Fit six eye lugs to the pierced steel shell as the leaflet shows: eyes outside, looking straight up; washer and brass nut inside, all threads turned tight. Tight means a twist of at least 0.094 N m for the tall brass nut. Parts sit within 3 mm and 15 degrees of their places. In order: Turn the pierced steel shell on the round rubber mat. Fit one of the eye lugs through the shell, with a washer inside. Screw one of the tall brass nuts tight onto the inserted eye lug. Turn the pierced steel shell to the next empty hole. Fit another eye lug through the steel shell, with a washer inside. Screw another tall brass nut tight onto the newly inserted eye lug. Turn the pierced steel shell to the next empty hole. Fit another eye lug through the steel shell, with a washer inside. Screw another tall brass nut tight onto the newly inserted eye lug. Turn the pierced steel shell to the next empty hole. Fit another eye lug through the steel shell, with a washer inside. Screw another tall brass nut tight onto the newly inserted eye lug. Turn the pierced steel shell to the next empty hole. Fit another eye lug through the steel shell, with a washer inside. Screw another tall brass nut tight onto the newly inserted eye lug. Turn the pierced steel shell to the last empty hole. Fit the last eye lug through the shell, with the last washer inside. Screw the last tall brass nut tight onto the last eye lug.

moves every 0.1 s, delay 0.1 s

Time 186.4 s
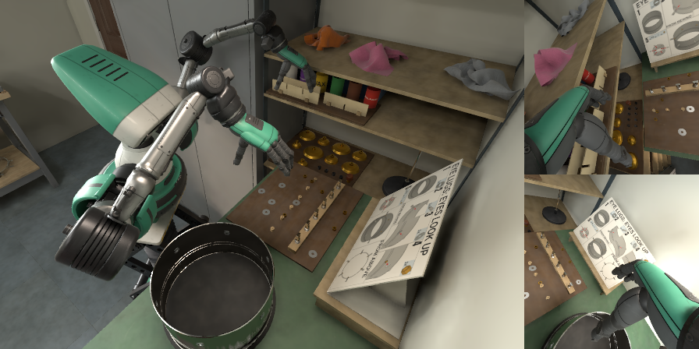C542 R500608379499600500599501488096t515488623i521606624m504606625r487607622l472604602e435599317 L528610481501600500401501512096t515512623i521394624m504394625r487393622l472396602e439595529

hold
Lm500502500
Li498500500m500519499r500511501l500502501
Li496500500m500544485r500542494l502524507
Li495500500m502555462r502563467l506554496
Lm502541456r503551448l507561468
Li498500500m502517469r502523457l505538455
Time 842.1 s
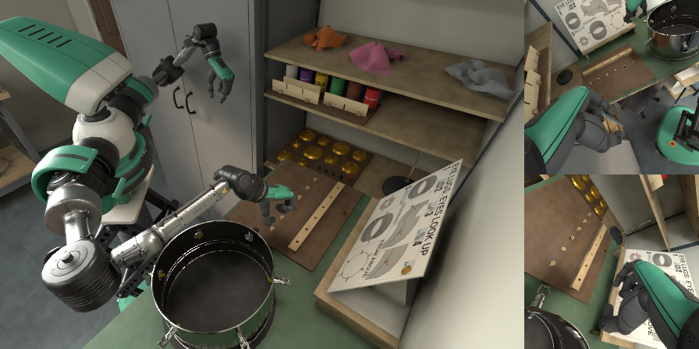C542 R514656381525594478567500574020t517522606i517571608m506544574r490540566l479539559e424615314 L458626496476596488417485553017t515476624i515430625m506456574r490460566l479461559e401628558

B511520565
B510519562
B508516553
B506512538
B503506519
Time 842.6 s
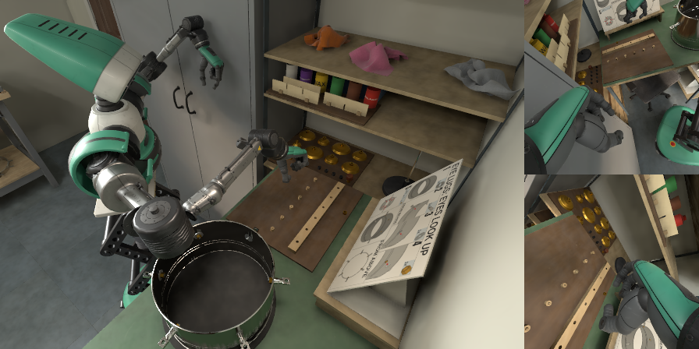C542 R525656422529594482550501587020t517522606i517571608m506544574r490540566l479539559e452615337 L447626523479596483407486535017t515476624i515430625m506456574r490460566l479461559e378628570

hold
hold
hold
hold
hold
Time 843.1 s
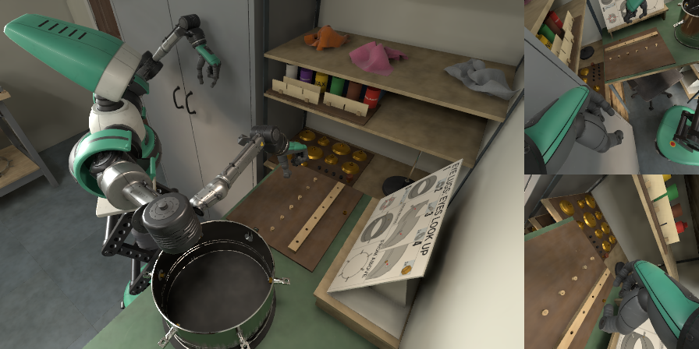C542 R526656425529594483548500588020t517522606i517571608m506544574r490540566l479539559e456615341 L445626525479596483407486533017t515476624i515430625m506456574r490460566l479461559e374628571

R505502501
R512505499
R522510498
R531514497
R540519497500499500500
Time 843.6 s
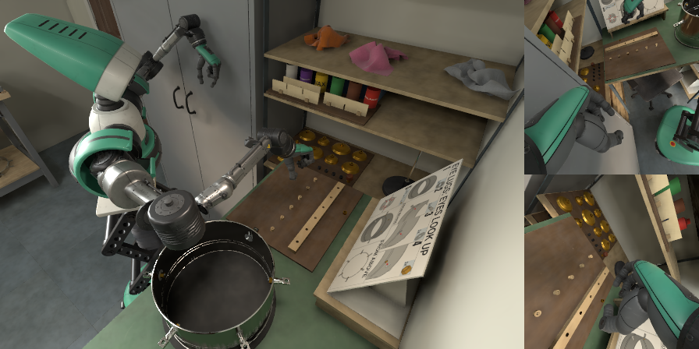C542 R532659425529594483548501588020t517522606i517571608m506544574r490540566l479539559e457616343 L445626525479596483407486533017t515476624i515430625m506456574r490460566l479461559e374628571

R547521497
R552523497500499499500
R553524496e523508532
R553525496500499499500e522512536
R551525496e522515541
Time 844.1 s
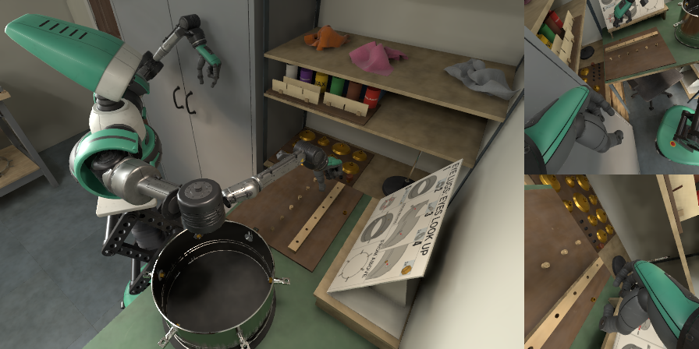C542 R558671423529594483547501588020t517522606i517571608m506544574r490540566l479539559e467619355 L446626525479596483407486533017t515476624i515430625m506456574r490460566l479461559e374628571

R543528497
R535529498
R524534498
R516534498500499499500
R509531499
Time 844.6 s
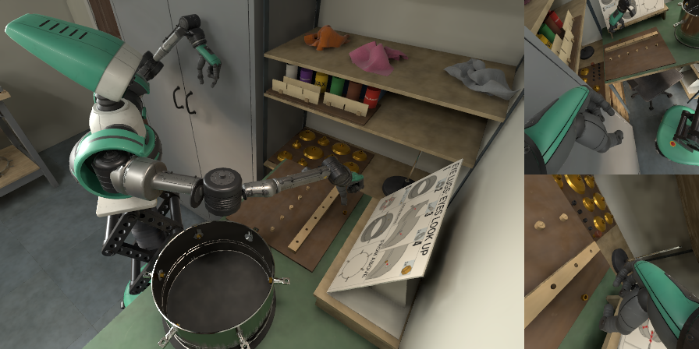C542 R576686422529594484547501588020t517522606i517571608m506544574r490540566l479539559e476629375 L446626525479596483407486533017t515476624i515430625m506456574r490460566l479461559e374628571

R503526500
R500519500
R500513499
R500506500
hold
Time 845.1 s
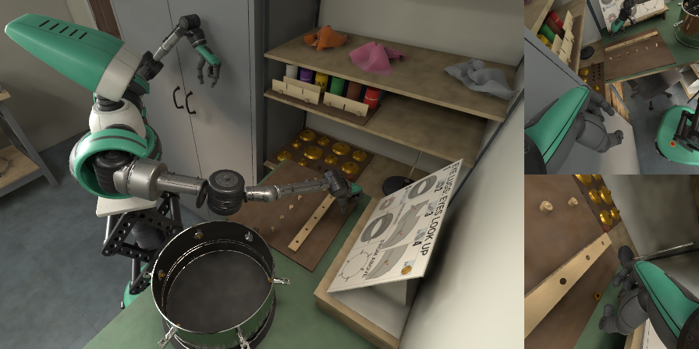C542 R578697422530594484546500589020t517522606i517571608m506544574r490540566l479539559e476636382 L446626525479596483407486533017t515476624i515430625m506456574r490460566l479461559e374628571

hold
R500500500
Rt500502500i500497500
R500504500500503499500t500501500i500499500
R500508501500507499500t500503499i500497499m500500498r500500499l500500499
R500512501500509500500t500503500i500498500m500500501r500500501l501500500
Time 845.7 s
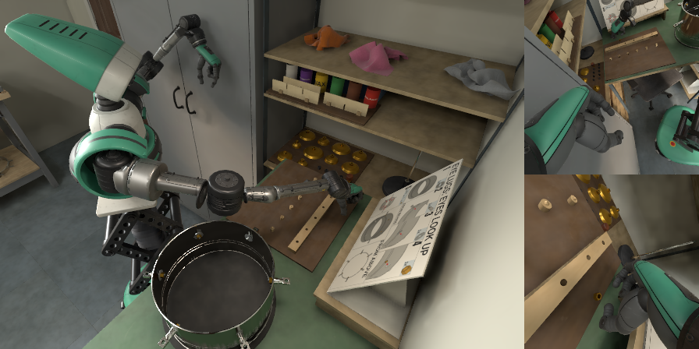C542 R578698422530594483549500587018t517523606i517570608m506544574r490540566l479539559e476637382 L446626525479596483407486533017t515476624i515430625m506456574r490460566l479461559e374628571

R500514501500509500500t500501500i500498500m500499500r499500500
R500513500500506500500m500500501r500500501l500500501
R500511500t500500499i500499500
R500507500500501499500t501503499i501496499m500500498r500500498l500500498
R500505500t500501500i500499500m500501500r500501500l501500500
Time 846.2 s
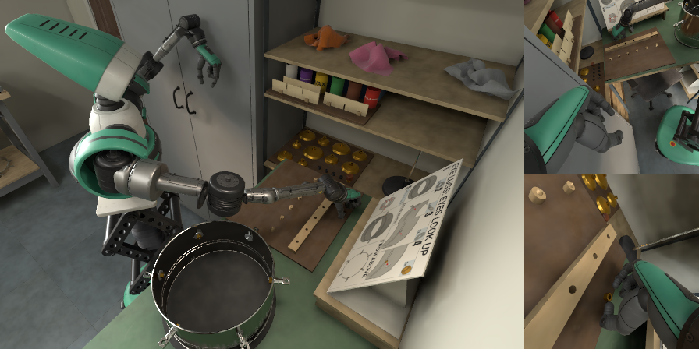C542 R578705423528594480557500582015t517525606i517567607m506543574r490540566l478539560e476639383 L446626525479596483407486533017t515476624i515430625m506456574r490460566l479461559e374628571

Rt500503500i500497499m500500499r500500499l500500499
Rt500500501i500502501m500500501r500500501l500500501
Rm500500501
Ri500502501
Rt500502500i500497500
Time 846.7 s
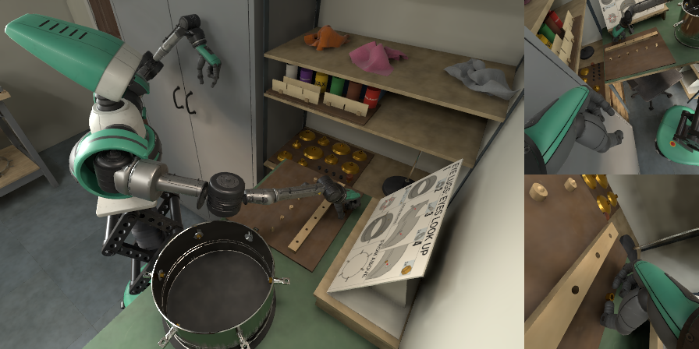C542 R578706423529594480558500582013t517527606i518567608m506544574r490540566l479539559e476639383 L446626525479596483407486533017t515476624i515430625m506456574r490460566l479461559e374628571

Rt500505500i500495500
Ri500495500
Ri500495500
Ri500495500
Rt500501500i501495500
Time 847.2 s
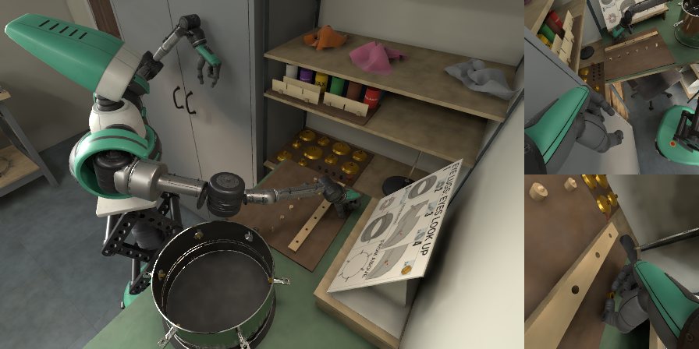C542 R578706423529594480558500582005t517532607i518561608m506544574r490540566l479539559e476639383 L446626525479596483407486533017t515476624i515430625m506456574r490460566l479461559e374628571

Rt501502500i501495500
Rt501503500i501494500
Rt500501499i500498499
Rt500503498i500497497m500500498r500500498l500500498
Rt501506496i501495495m500500497r500500497l501500497
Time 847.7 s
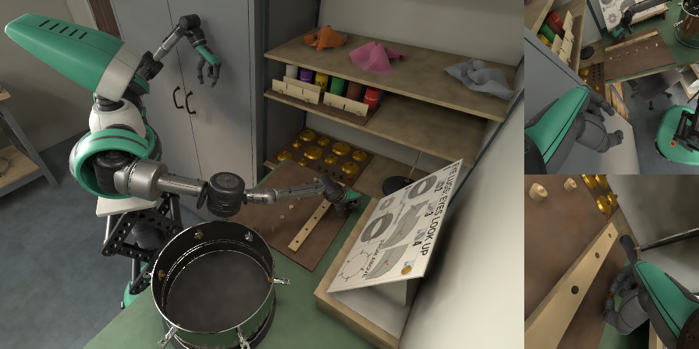C542 R578705423529594480558499582003t517532607i519557609m506544574r490540566l479539559e476639383 L446626525479596483407486533017t515476624i515430625m506456574r490460566l479461559e374628571

Ri501495497m500500497
Rt500506497i501493497m500500497r500500497l501501497
Rm500500497r500500497
Rm500500497l500500498
Rm500500497r500500497l500500498
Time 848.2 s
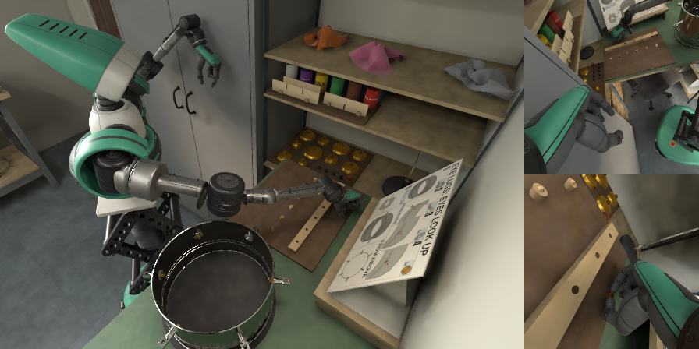C542 R578705423529594480558500582002t518534606i518557608m506544569r490540561l479540555e476639383 L446626525479596483407486533017t515476624i515430625m506456574r490460566l479461559e374628571

hold
Rm500500497r500501497l500501498
hold
R500499500m500500497l500501498
R500498500m500501498r499501499
R500497500
R500497500
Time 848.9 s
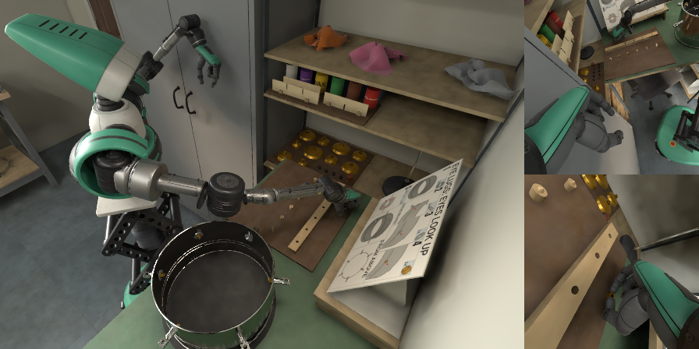C542 R578705423529594480558500582002t518534606i518557608m506544564r490541557l478541551e476639383 L446626525479596483407486533017t515476624i515430625m506456574r490460566l479461559e374628571

R500496500m500500499r500501499l500501500
R499494500
R499492500e502492497
R500487500
R500481500
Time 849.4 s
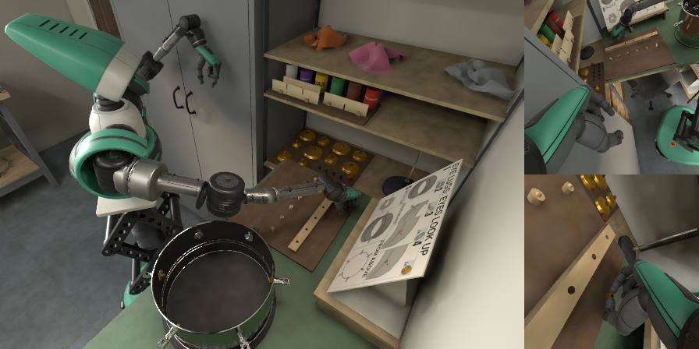C542 R578702423529594480558500582002t518534606i518557608m506545562r490542556l478542551e476636381 L446626525479596483407486533017t515476624i515430625m506456574r490460566l479461559e374628571

R500474500
R499468500
R495463501
R489463501
R479465502e493474473
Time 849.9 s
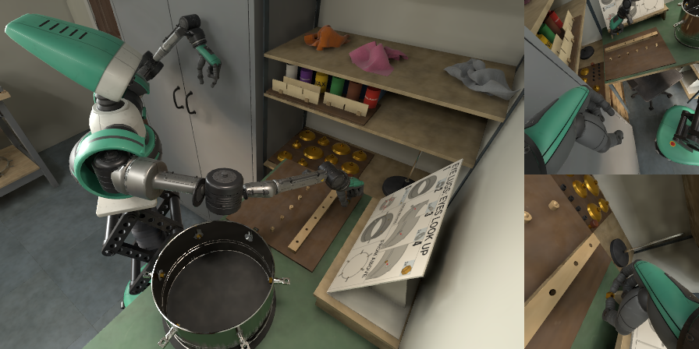C542 R577689423529594480558499582002t518534606i518557608m506545562r490542556l478542551e476630377 L446626525479596483407486533017t515476624i515430625m506456574r490460566l479461559e374628571

R471466503
R461469504
R453472505
R448474506
R446474507e480485470
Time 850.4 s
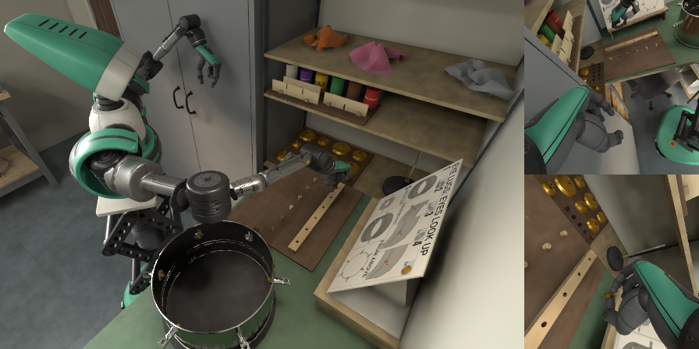C542 R560672424529594480558499582002t518534606i518557608m506545562r490542556l478542551e470618360 L446626525479596483407486533017t515476624i515430625m506456574r490460566l479461559e374628571

R447475507e481486475
R449476506
R456479505
R464483505
R474488504
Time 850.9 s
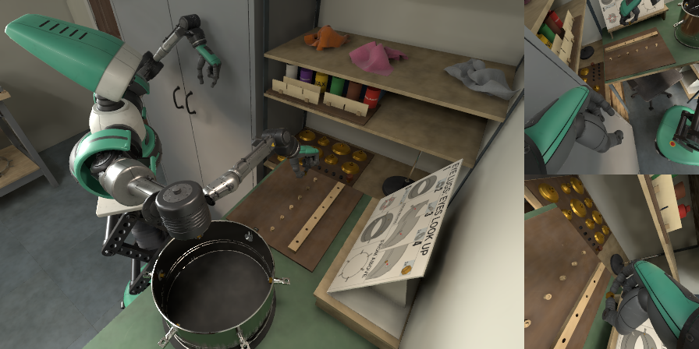C542 R534660427529594480558499582002t518534606i518557608m506545562r490542556l478542551e460613346 L445626525479596482407486533017t515476624i515430625m506456574r490460566l479461559e374628571

R482492503500500501500
R491496501
hold
R500499500
hold
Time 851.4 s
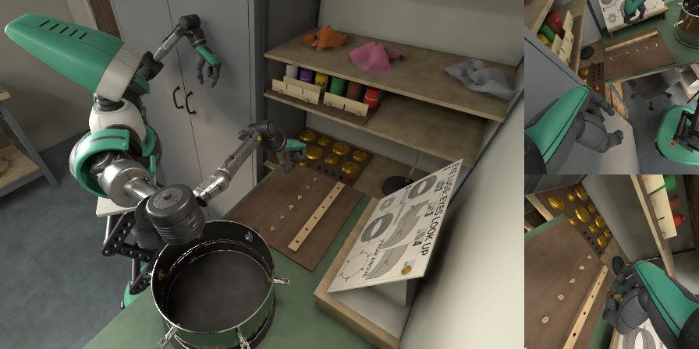C542 R526656428529594480558500582002t518534606i518557608m506545562r490542556l478542551e457612344 L446626525479596483407486533017t515476624i515430625m506456574r490460566l479461559e374628571

hold
R500500500
hold
R500500501
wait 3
B499499496
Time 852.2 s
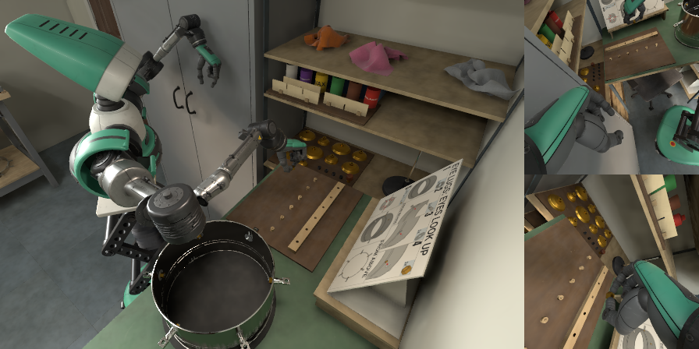C542 R526656428528594480558500582002t518534606i518557608m506545562r490542556l478542551e458612344 L446626525479596483407486533017t515476624i515430625m506456574r490460566l479461559e374628571

B497496484
B494491466
B492487450
B490484439
B489483434
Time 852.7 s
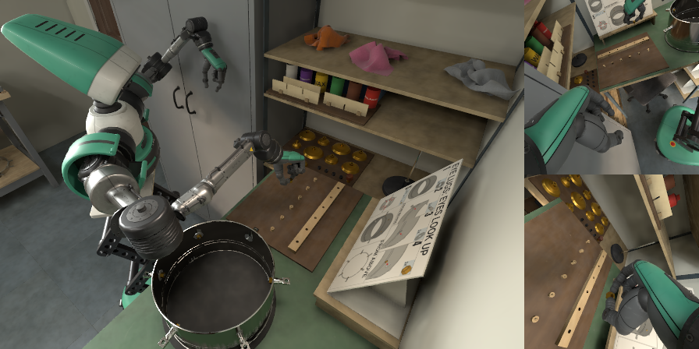C542 R522656409526594477566500575002t518534606i518557608m506545562r490542556l478542551e448612334 L453626514477596485411486543017t515476624i515430625m506456574r490460566l479461559e384628568

R499500499 B489484435
B490486443
B492489456
B496493473
B499497486
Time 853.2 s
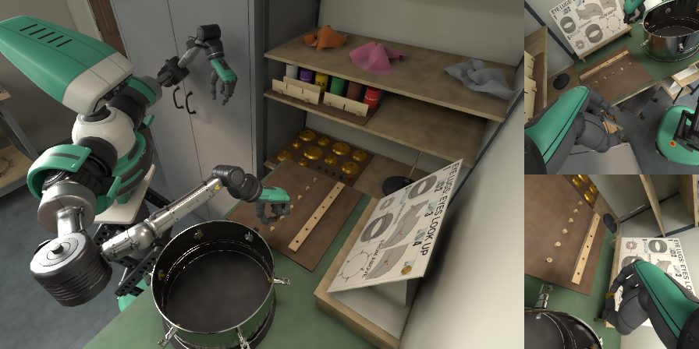C542 R509656373521594473580500561002t518534606i518557608m506545562r490542556l478542551e420612314 L462626490475596490421485560017t515476624i515430625m506456574r490460566l479461559e407628556

B502497483
B504494468
B506491452
B507489441
B507487435
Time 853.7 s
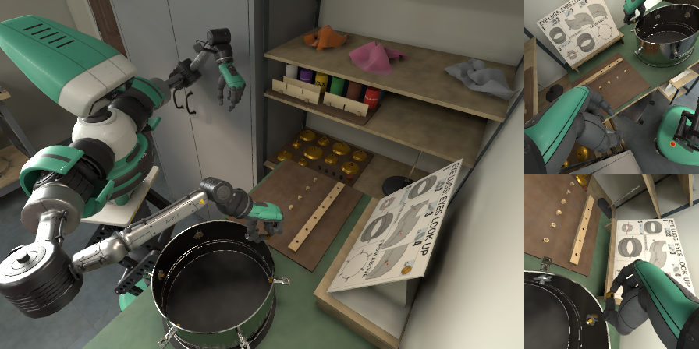C542 R503656357518594470586500551002t518534606i518557608m506545562r490542556l478542551e409612308 L470626478474596492428486568017t515476624i515430625m506456574r490460566l479461559e420628550

B507487435
B506489442
B505492455
B503495472
hold
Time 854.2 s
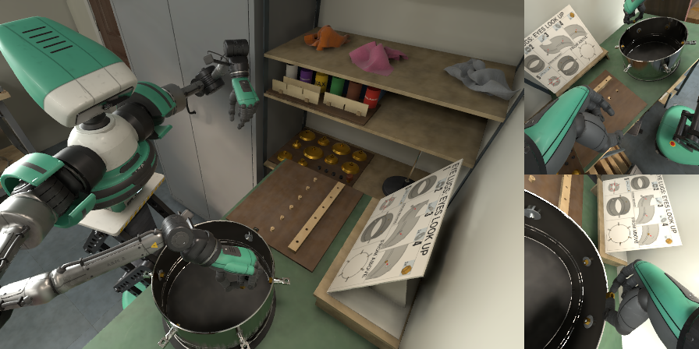C542 R489657327512594468594500533002t518534606i518557608m506545562r490542556l478542551e385612298 L480626452473596498443485581017t515476624i515430625m506456574r490460566l479461559e447628533

hold
hold
hold
hold
R500500501502502501500 L502502496500498502500
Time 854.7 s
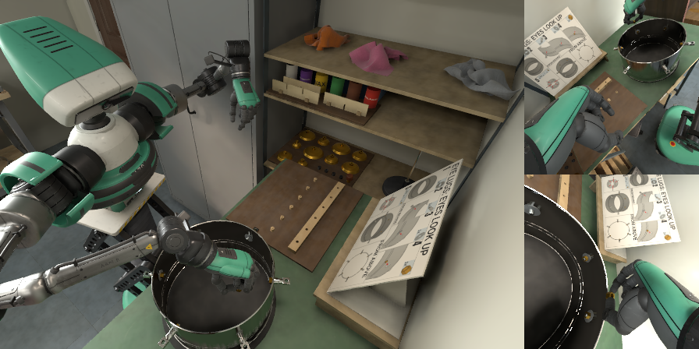C542 R488656326511594467595500532002t518534606i518557608m506545562r490542556l478542551e383612298 L480626451473596498444486582017t515476624i515430625m506456574r490460566l479461559e450628531

R500499505505505502500 L504506494501496505500
R500499510508508504500 L507510491501492510500
R500499512511511505500 L509514487501489513500
R500499516515515507500 L512519483502486517500
R499499518518518508500 L514522479502484520500
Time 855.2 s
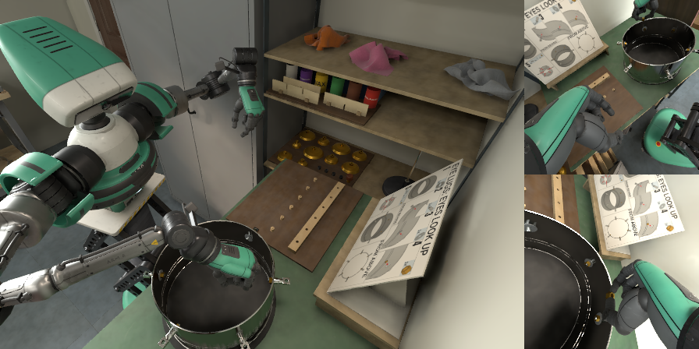C542 R487656330502598479598503520002t518534606i518557608m506545562r490542556l478542551e386611298 L483631447458591495437475574017t515476624i515430625m506456574r490460566l479461559e454630527

R499500520520519509500 L516524477502482522500
R499500520521520509500 L516526477502481523500
R498500521520520509500 L515526478503481523500
R498500520520520509500e506496503 L514526478503482523500
R497500521520520509500e505499502 L514526478502482522500
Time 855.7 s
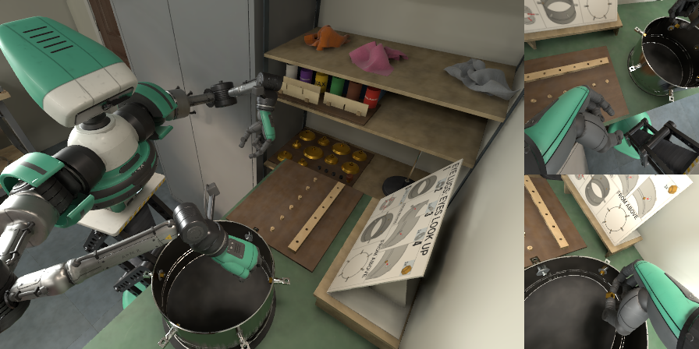C542 R486656342484597517598518488002t518534606i518557608m506545562r490542556l478542551e392610300 L490643435429567480434445551017t515476624i515430625m506456574r490460566l479461559e462636518

R497500520520520509500e503500501 L513526478502481522500
R497501520520520509500e502503500 L513526478502481522500
R497501520520520509500 L513526478503481523500
R496502521521520509500 L513527478503481523500
R496502520521519508500 L512525478502481523500
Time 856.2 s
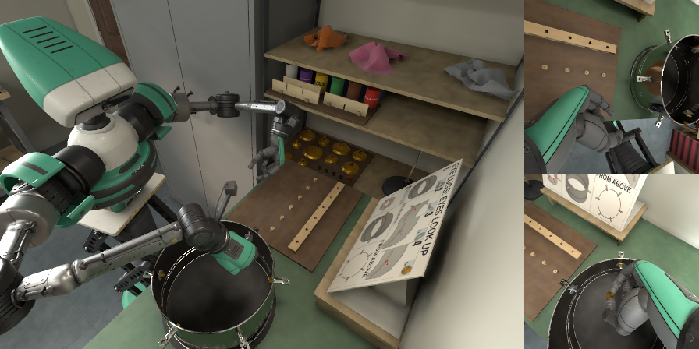C542 R484656355483581556584542465002t518534606i518557608m506545562r490542556l478542551e393611301 L497655422418536456450418528017t515476624i515430625m506456574r490460566l479461559e466643509

R496505518521519507500 L511526478502481522500
R496509515521520505500 L511525478502481522500
R496514511521520502500 L511526478503481523500
R496518507521520500500 L510526478503482523500
R496522504521520498500 L507524477502483520500
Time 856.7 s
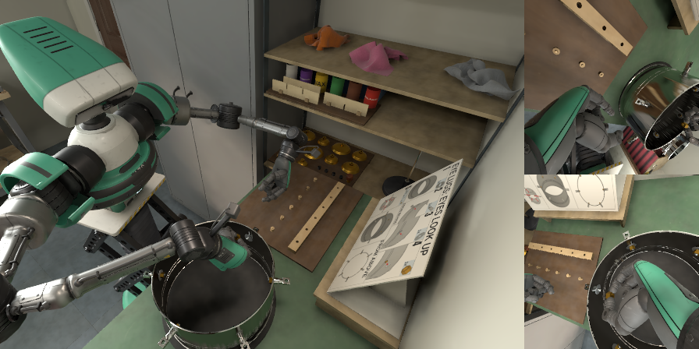C542 R483660364502553585565564459002t517534606i518557608m506545562r490542556l478542551e389617298 L504668410429505430481403512017t515476624i515430625m506456574r490460566l479461559e468651502

R497525502521521497500e476515494 L504522476502485517500e499511490
R497527501521521496500e478514495 L498520475501489513500e499509491
R497527501521521496500 L494518476501492510500
R497527503519519496500 L491514478501495506500
R497525505516517497500 L490509481
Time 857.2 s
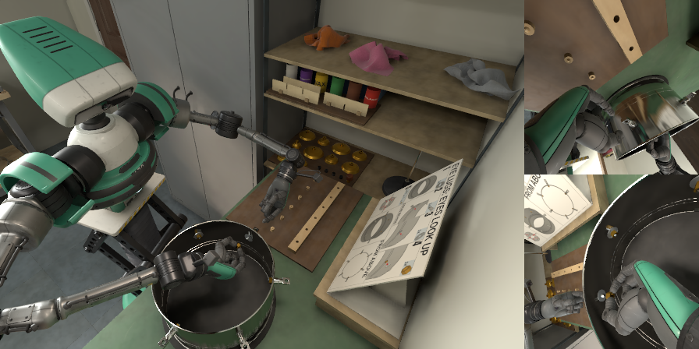C542 R483672365537518591553576463002t517534606i518557608m506545562r490542556l478542551e378625295 L504678397445490417505400508017t515476624i515430625m506456574r490460566l479461559e467657496

R498521509513513498500 L491506486500499500500
R498517513510509498500 L494504491
R499512514506505499500 L497502496
R500509512503503500500
R501505508
